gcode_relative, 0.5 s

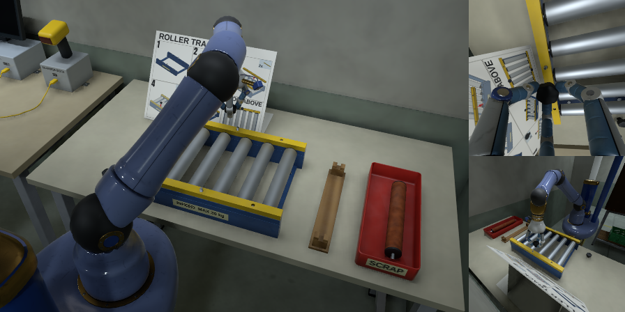R 620 -54 165, 12 0 -99, -75 66 -9, 30, tips 0 -22 147, 20 13 146, -20 11 146. Base. Camera -332 -387 841, 72 24 -65, 33 -94 2

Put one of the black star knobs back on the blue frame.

G91 G1 X6.9 Y-16.7 Z-10.0 A0.7 B5.1 C1.8 S15.1
M100 (thumb) 0.0 -2.8 1.1
M100 (index) 3.7 2.9 2.8
M100 (middle) -5.1 2.9 2.2
